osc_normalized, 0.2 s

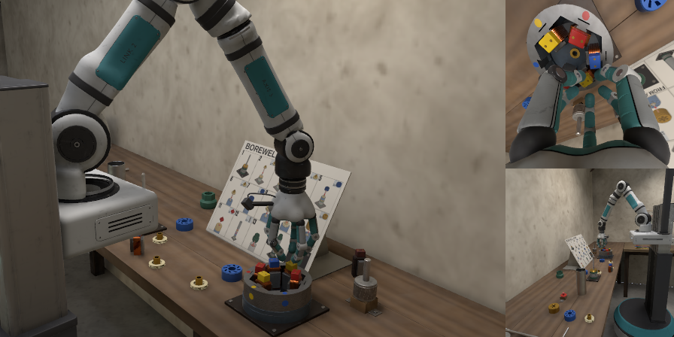R 448 -211 123, 1 0 -100, 99 -13 2, 31, tips 0 -24 147, 25 -9 146, 14 19 146, -13 19 146, -25 -9 146. Base. Camera -412 -896 638, 70 66 -28, 69 -72 2

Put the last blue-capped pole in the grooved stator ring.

[0.003, 0.177, 0.071, -0.038, -0.105, -0.038, 0.57, 0.000, 0.000, 0.000, -0.013, 0.006, -0.001, 0.003, 0.006, 0.006, 0.000, 0.000, 0.000, 0.008, 0.010, 0.002, 0.000, 0.000, 0.000]
